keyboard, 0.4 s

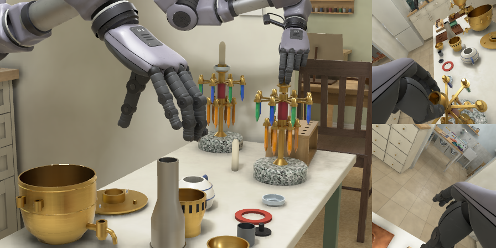R -34 174 772, 0 100 0, 88 0 -47, 96, tips 15 -12 123, 26 105 124, 5 106 125, -16 106 122, -40 102 103. L 269 221 1567, -8 100 3, 13 -1 99, 21, tips 15 -27 124, 22 -62 125, 5 -63 125, -12 -43 56, -28 -40 50. Base. Camera 506, 0 22 98, 100 -1 0

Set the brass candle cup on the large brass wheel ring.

L> f1 w2 k1 e14 l2 thumb -2 21 6 index 1 -13 4 middle 0 -6 2
